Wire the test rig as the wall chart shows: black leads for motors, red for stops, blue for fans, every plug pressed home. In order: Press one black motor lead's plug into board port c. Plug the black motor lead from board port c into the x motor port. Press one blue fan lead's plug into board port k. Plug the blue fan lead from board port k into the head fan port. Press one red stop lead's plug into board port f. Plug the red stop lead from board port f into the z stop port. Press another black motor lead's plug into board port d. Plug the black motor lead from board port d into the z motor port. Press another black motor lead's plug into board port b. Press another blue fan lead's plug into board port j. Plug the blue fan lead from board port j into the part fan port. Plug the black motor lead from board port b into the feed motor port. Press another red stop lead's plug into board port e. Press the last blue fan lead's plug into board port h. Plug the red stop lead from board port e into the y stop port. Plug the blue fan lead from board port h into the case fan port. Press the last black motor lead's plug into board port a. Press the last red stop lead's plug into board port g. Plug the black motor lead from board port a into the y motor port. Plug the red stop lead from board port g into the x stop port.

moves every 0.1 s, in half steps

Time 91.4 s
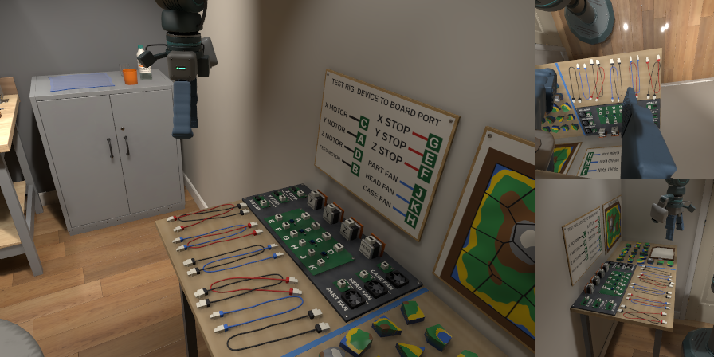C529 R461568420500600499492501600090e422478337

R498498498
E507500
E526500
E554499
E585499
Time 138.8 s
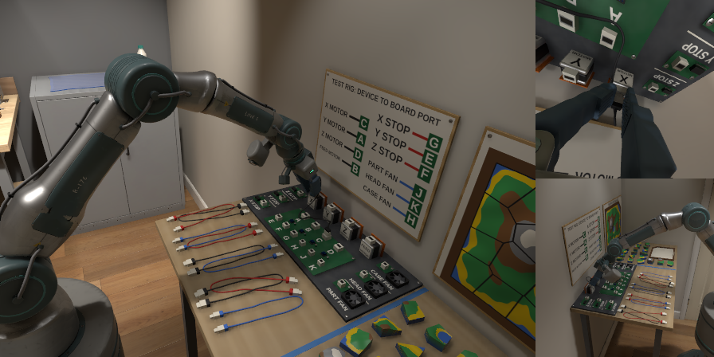C529 R538637478540586532441498581015e444541404

hold
R498512499
R498518499498500503500
R498526499
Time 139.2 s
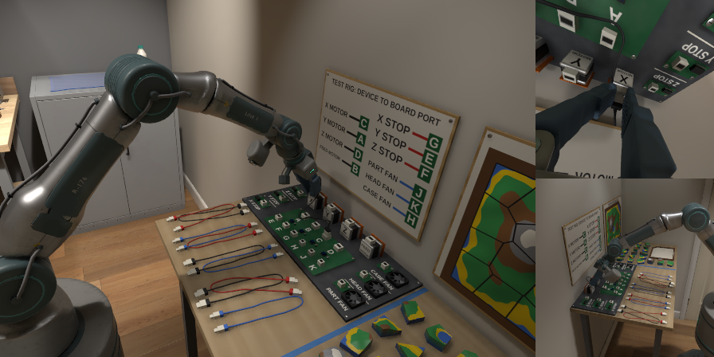C529 R538637478540586531441498581015e444542404

R498534499496500505500
R498536499
R498538499497500508500
R498540499
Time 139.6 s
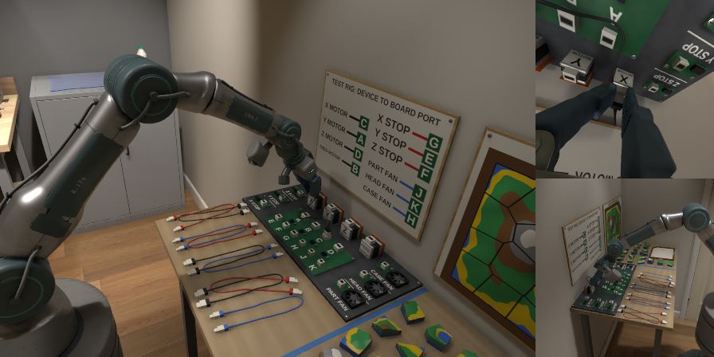C529 R538637478541586532441498581015e445542405

hold
hold
R498514499496500505500
R498490499
R498482499
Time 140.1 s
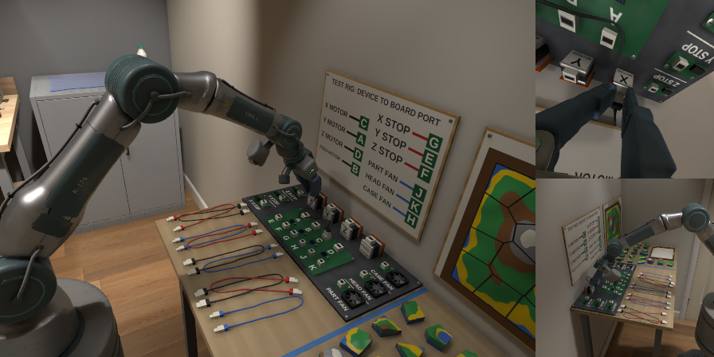C529 R538637478539587530441498581015e444542404

R497480498
R494484495501500498500
hold
hold
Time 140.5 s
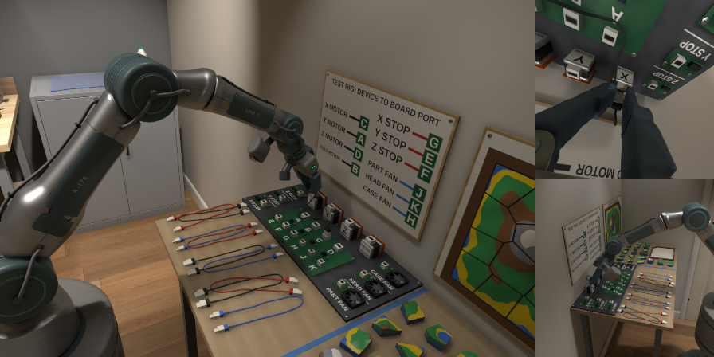C529 R538635478539587530441498581015e444541404

hold
R498496499
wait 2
R498498499502500501500
R498500499
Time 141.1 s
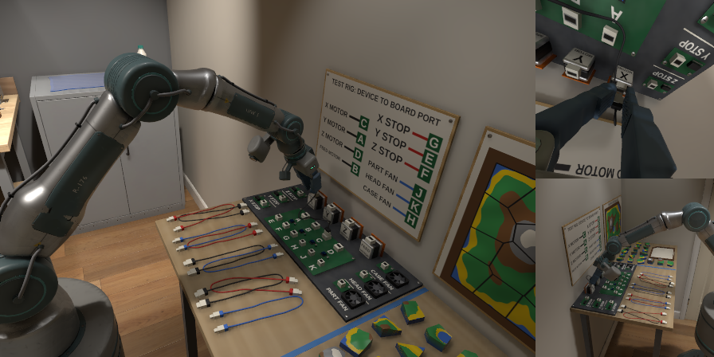C529 R538635478539587531441498581015e444541404

R498504499502500501500
R498506499
R500506497
R500504497
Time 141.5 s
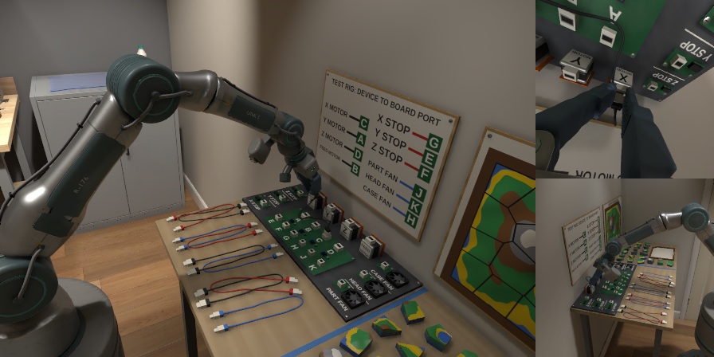C529 R538637478538587531441497581015e444542404

R498504499
R498504499
R497504498
R497504498
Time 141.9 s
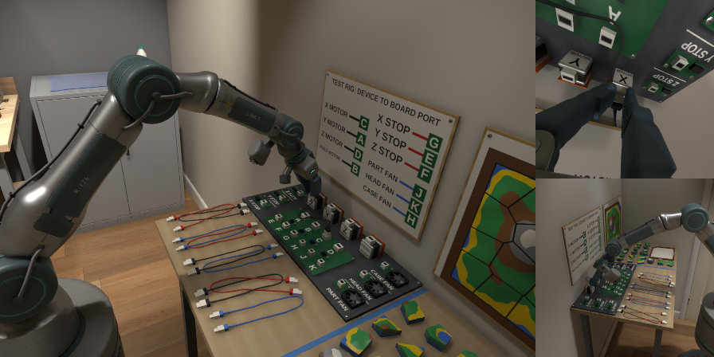C529 R538638478539587531441497581015e445542404

hold
hold
R497504498
R497508498
hold
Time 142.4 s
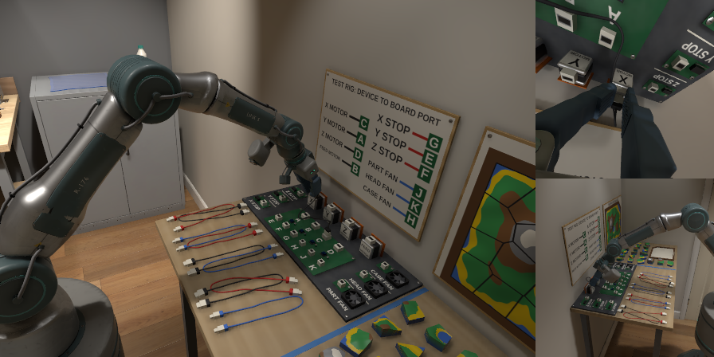C529 R538638478539586532441497581015e445542404

R497510498
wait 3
R498510499
R498512499
R498514499
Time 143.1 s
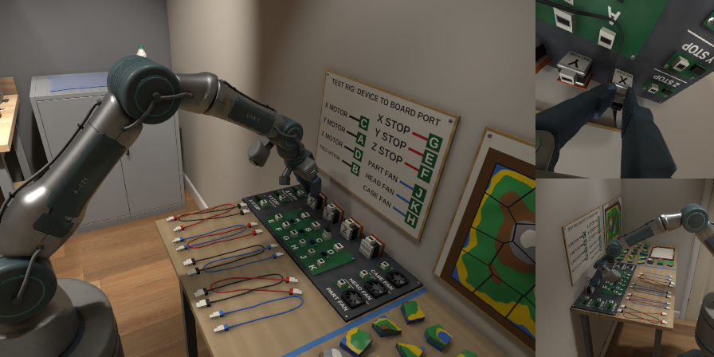C529 R538638478539586532441497581015e445542405

hold
R497514498
hold
hold
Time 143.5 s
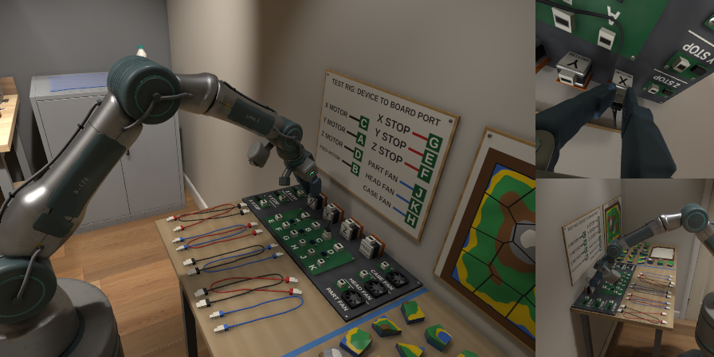C529 R538639478540586532441497581015e445542405

hold
R497510498
R497510498499498504500
R497516498498498506500
R498522499496500505500
R498526499496500505500
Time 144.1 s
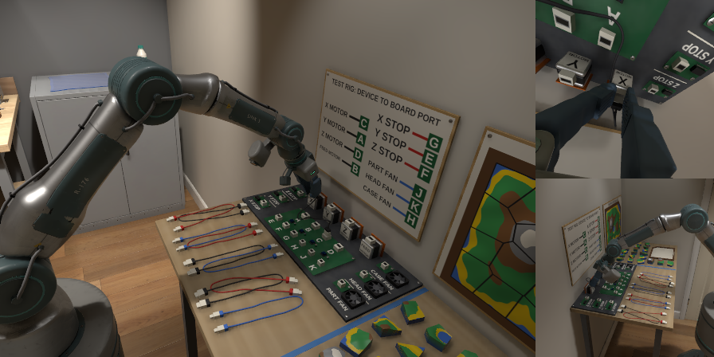C529 R538639478539587531441497581015e445543405

R498528499
hold
hold
hold
R498512499
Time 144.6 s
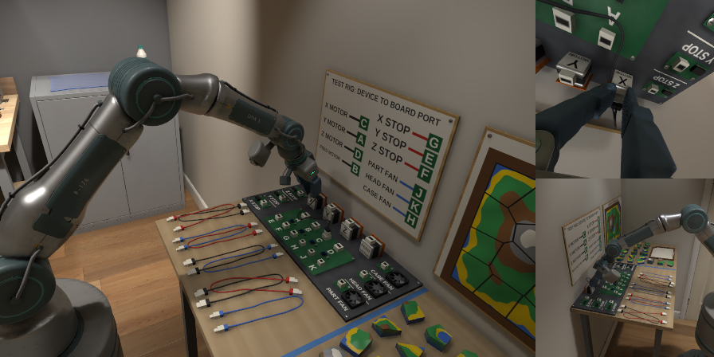C529 R538639478538587531441497581015e446543405

R498500499
R498496499496500512500
R498494499495500519500
R498500499496498515500
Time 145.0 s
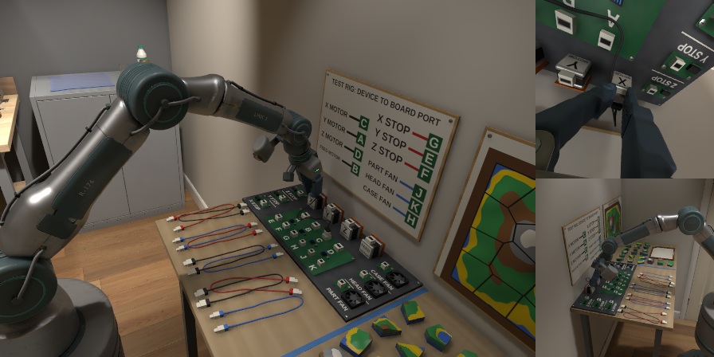C529 R538639478529591528441494581015e448545406

R498508499498498506500
R498516499499500502500
R498522499497500503500
R498524499
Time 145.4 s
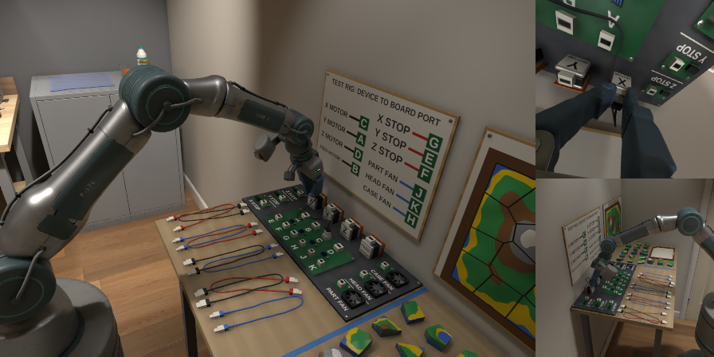C529 R538639478529592528441494581015e449547406

R498526499
hold
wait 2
R498512499
R497498497499500502500
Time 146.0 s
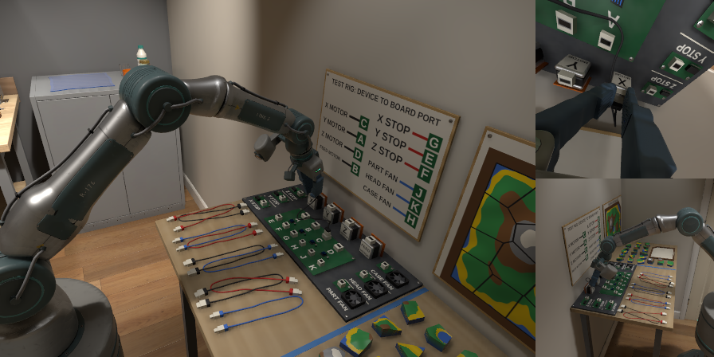C529 R538639478528592527441494581015e449547407

R497494497
R497494497500500500510
R497492497501500498506
hold
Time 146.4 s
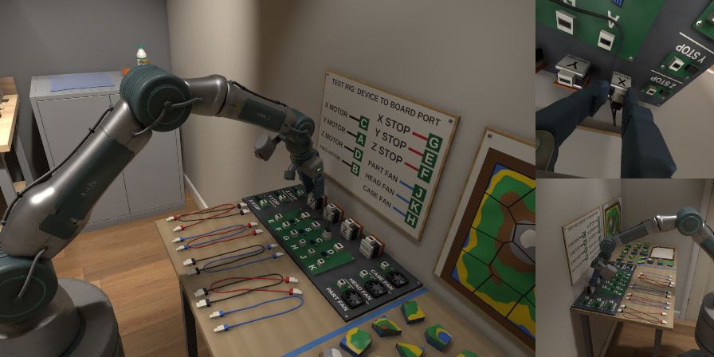C529 R538638479528592528441494581022e449546406

hold
hold
R498494499
R497490500
R494476498501500498500
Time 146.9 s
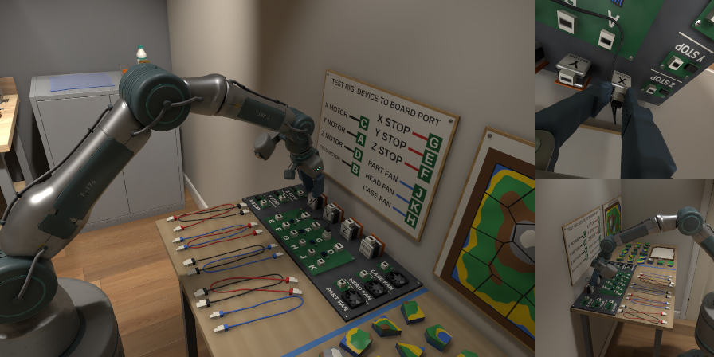C529 R538638479528592528441494581021e448546406

R490460494503500497500
R486436485500498497500
R481418476494496500500
R470406458486494507500
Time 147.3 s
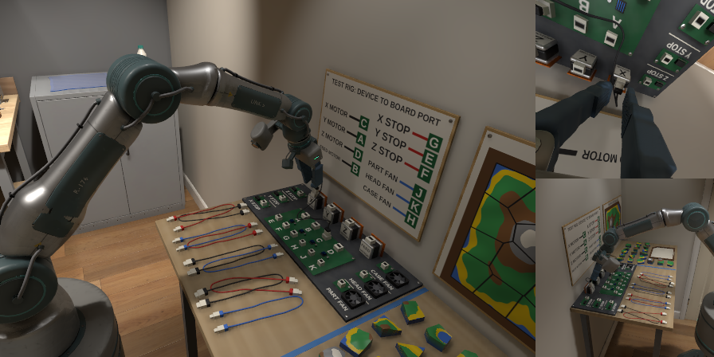C529 R536626476529592527440495580021e444541403

R458406438480492514508
R448420413473494522500
R442442395468498528500
R436470383466502531500
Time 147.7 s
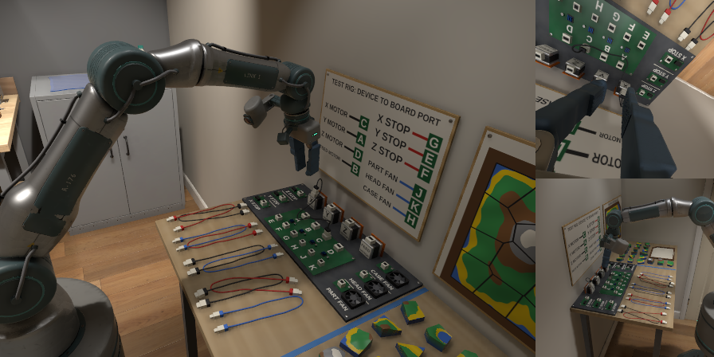C529 R526610460516598512437500578029e439535397

R435490377468504533500
R431504375468506536500
R432514375469508537500
R433526378471508538500
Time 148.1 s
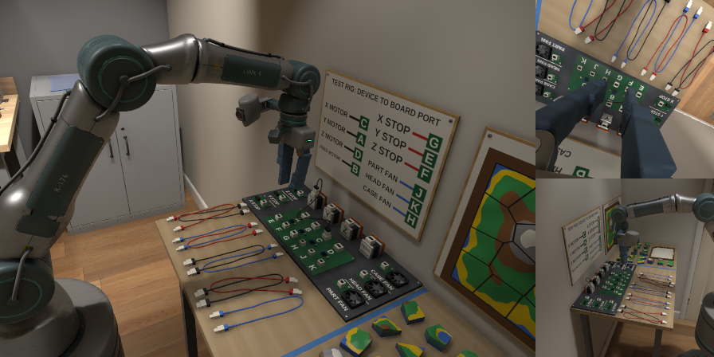C529 R513610436492599491440503580029e438532392

R434532381472510539500
R433538383471510543500
R435544384470512545500
R439550386472514545500
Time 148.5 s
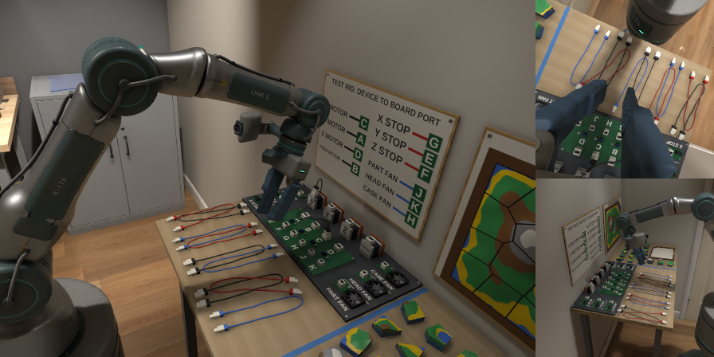C529 R500618412464590474445502584029e442533388

R439552389475514546500
R439558394477516549500
R441562399476516551500
R447564408479516552500
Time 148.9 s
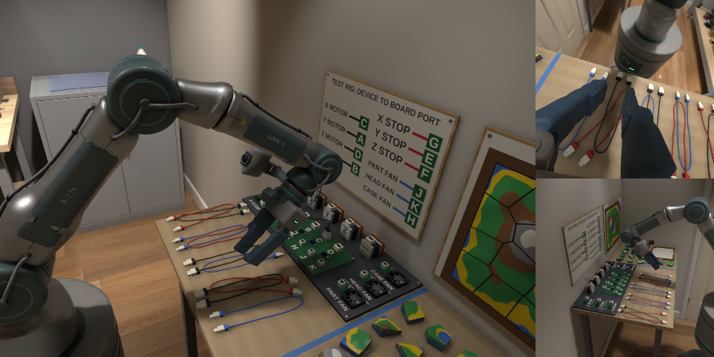C529 R488629391434567467455499589029e453540384

R454562420481514549500
R463558436487512540500
R472552452491510529500
R481542470494506517500
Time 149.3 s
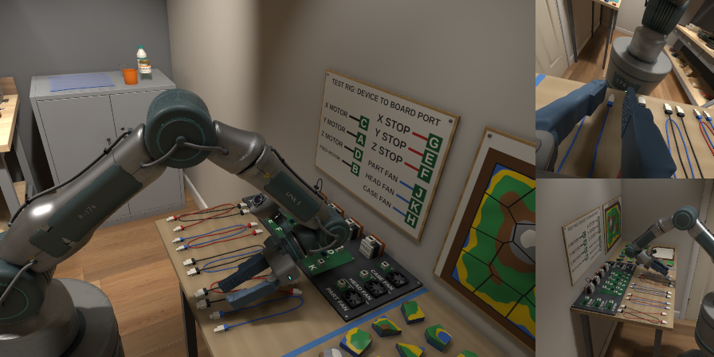C529 R481641377415542469464497593029e466552380

R489532483496502511500
R494520494
R494510498
hold
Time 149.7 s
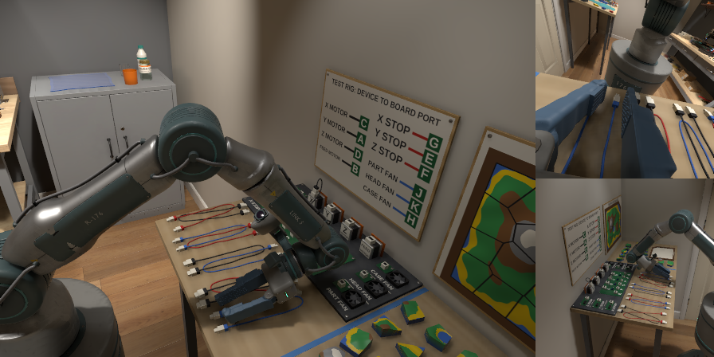C529 R479647375412537469465496594029e470556380

R496500499
hold
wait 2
R500500500500500500487
R504500501
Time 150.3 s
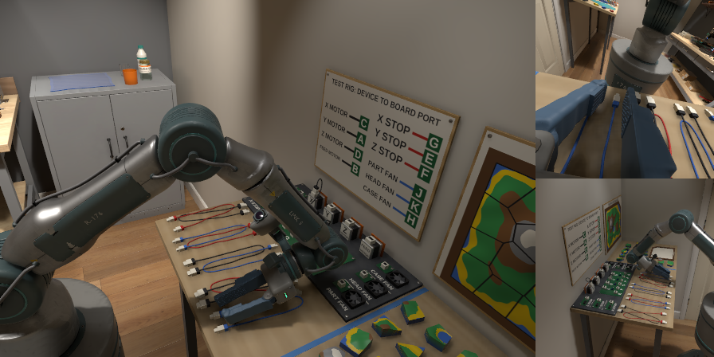C529 R479647375413537469465496594028e470556380

R508502503499498502500
R506504502501496504500
R500508500
R494508498499498502500
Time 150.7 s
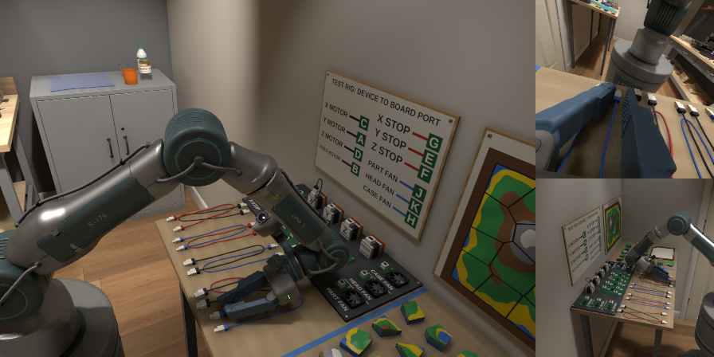C529 R480648376412535467463495593016e471559381

R492508497
R492508497
R493506495
R493504495
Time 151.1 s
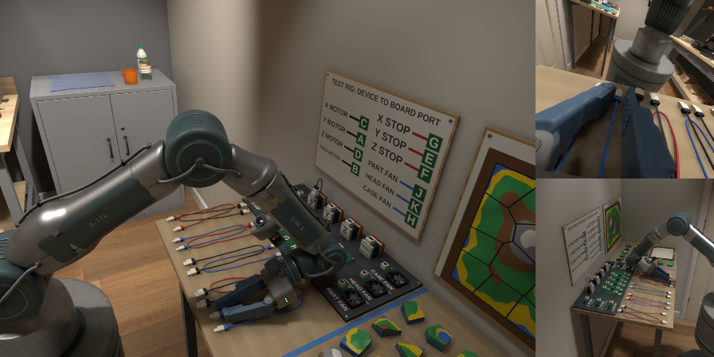C529 R479650375412535466463496593016e472559381

R494504498
R498498499
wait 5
R492496497
R487496495
R485496495
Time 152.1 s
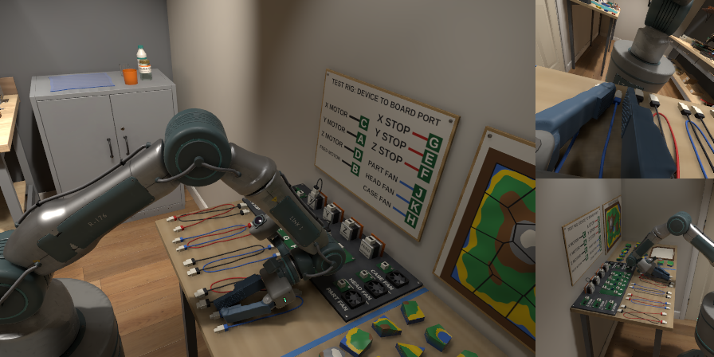C529 R479650375412535467463496593016e471558381

R487498493
R493500495
R496500499500500500484
R498500499
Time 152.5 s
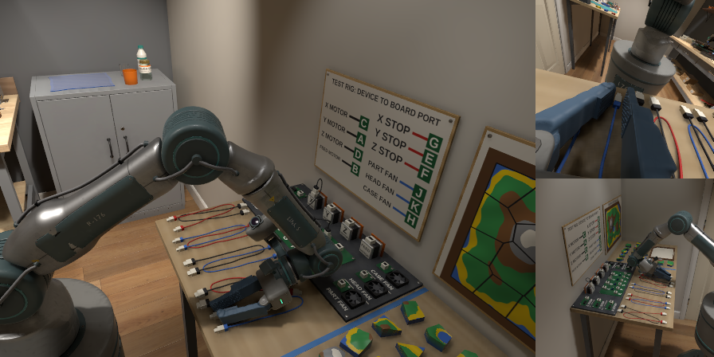C529 R477650374412535467463496593016e471558381

hold
hold
hold
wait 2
R498500499501500498510
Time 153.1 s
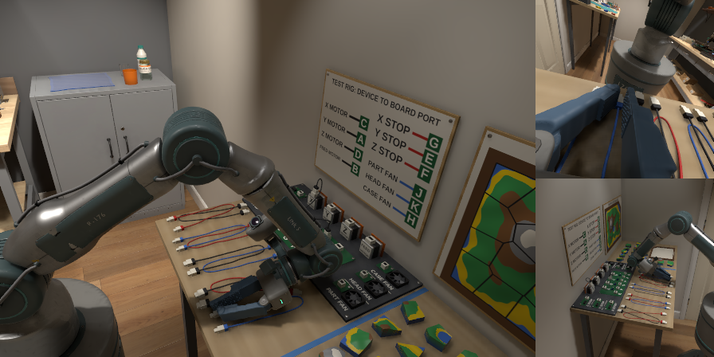C529 R477650374412534466463496593009e471558381

R498500499501500498506
hold
hold
hold
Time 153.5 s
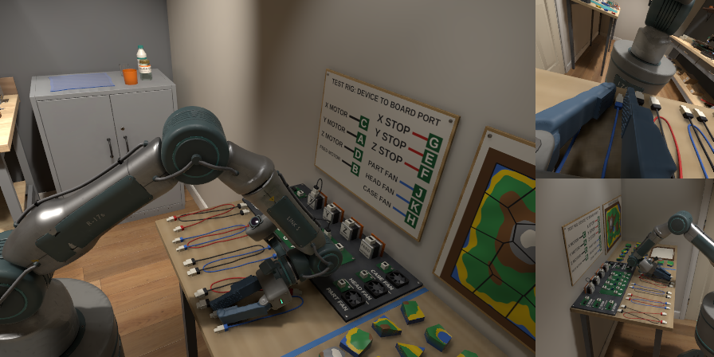C529 R477650374412535467463496593015e471558381

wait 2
R497500501
R499496502
R506488502
R510480501500500500513
R512476502
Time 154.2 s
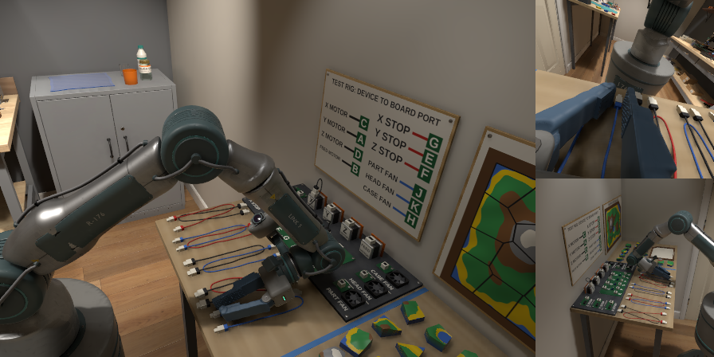C529 R478648375412535467463496593015e470557381

R511478504
R508482503
R504490501
R500494500
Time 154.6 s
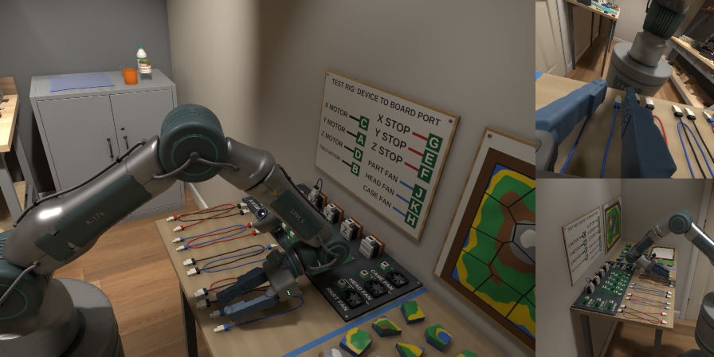C529 R480645375413535467463496593028e470557381

hold
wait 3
R500498500500500500495
R502500505498498499500
R506502508496498499500
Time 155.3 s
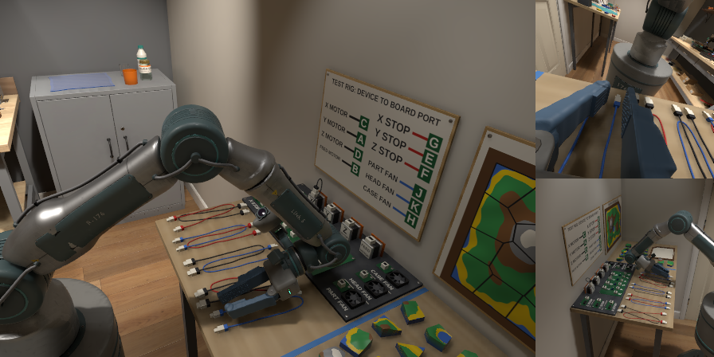C529 R481645376413535466462497592023e470557381

R505502508496498499500
R501504503496498499500
R497508501496496499500
R496510500
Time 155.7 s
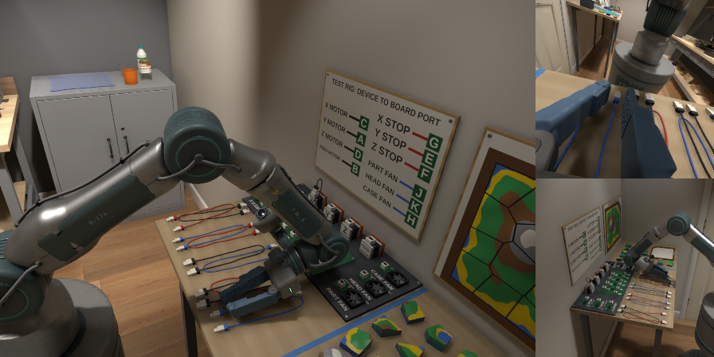C529 R481647377414534463460500592023e471558383

R494510500498498499500
R493508497
R493508495
R493508495
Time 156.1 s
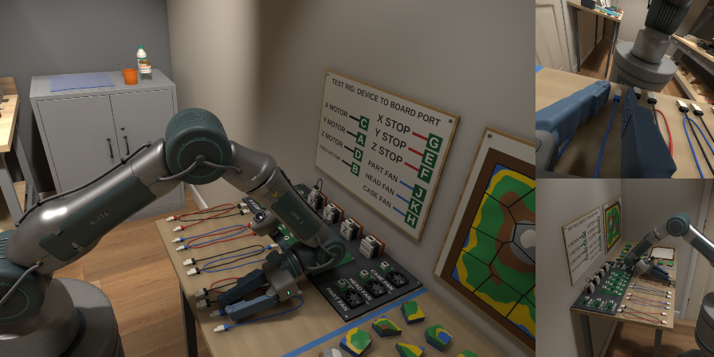C529 R480649377414534462460500592023e471559384

R493506497
R493506497
R493504497
R493506495
R498498499
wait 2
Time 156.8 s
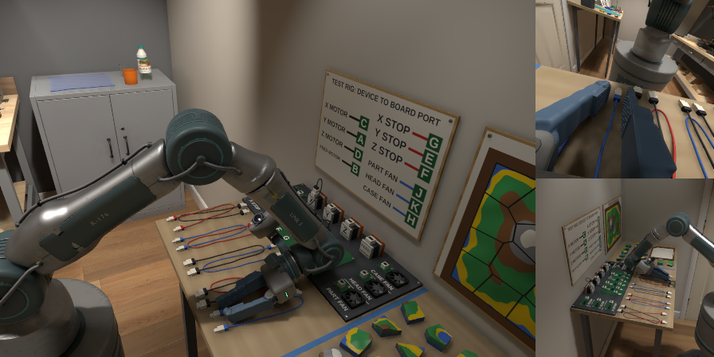C529 R480650377414534462460500592023e471560384

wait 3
R490496493
R484496491
R482496492
R485498494
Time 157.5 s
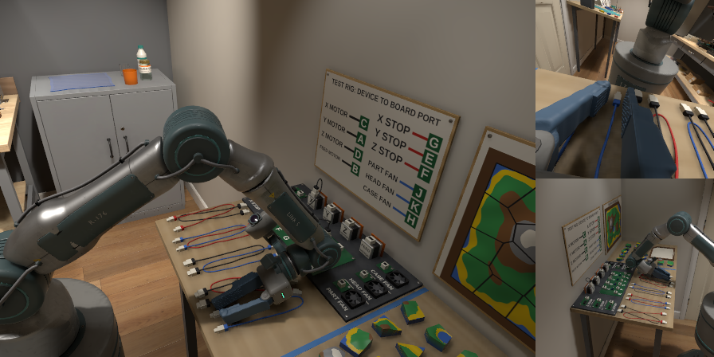C529 R477650375414534462460500592023e470558383

R491498496
R494500498498500499476
R498500499
R498500499500500500500
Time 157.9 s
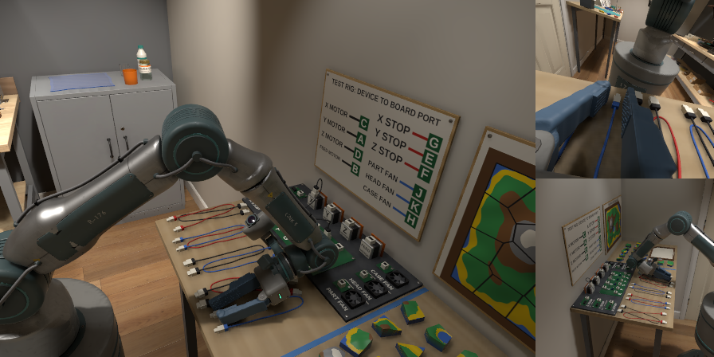C529 R476650375414534462460501592021e470557383

hold
hold
hold
hold
R500490500502500496500
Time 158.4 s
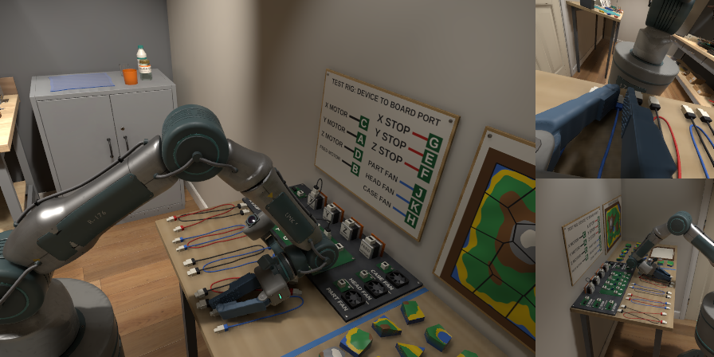C529 R476650375414534462460501592009e470558383

R502478501503500493500
R507468505507500483500
R512466507514500473500
R520466513519500462500
